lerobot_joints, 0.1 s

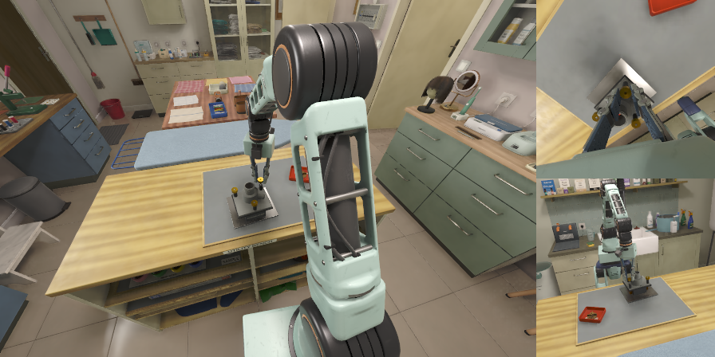R joints -9 28 -2 96 1 56 27, 534 69 141, 0 0 -100, -35 -94 0, 24. Torso joints 369. Base. Camera 1 122 649, 71 -11 -69, -16 -99 0
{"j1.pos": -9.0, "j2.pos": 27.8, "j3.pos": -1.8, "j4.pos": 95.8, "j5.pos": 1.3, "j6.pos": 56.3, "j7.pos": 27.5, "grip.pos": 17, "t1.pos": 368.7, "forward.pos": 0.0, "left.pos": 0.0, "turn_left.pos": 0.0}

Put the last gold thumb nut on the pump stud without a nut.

{"j1.pos": -9.0, "j2.pos": 27.9, "j3.pos": -1.8, "j4.pos": 96.0, "j5.pos": 1.3, "j6.pos": 56.0, "j7.pos": 27.4, "grip.pos": 12, "t1.pos": 368.7, "forward.pos": 0.0, "left.pos": 0.0, "turn_left.pos": 0.0}
